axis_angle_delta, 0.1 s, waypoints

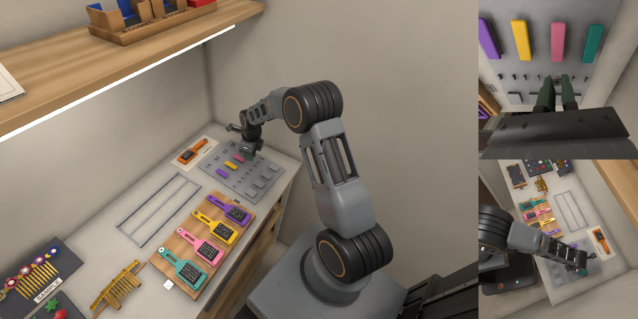R 522 -188 69, 1 -1 -100, 33 -94 1, 14. Base. Camera 89 321 759, 47 -49 -73, -71 -70 1

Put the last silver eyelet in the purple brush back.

position: -1.3 5.2 1.6; rotation: 0.26 0.63 0.73 0.2; gripper: 0.0
base: 0.0 0.0 0.0
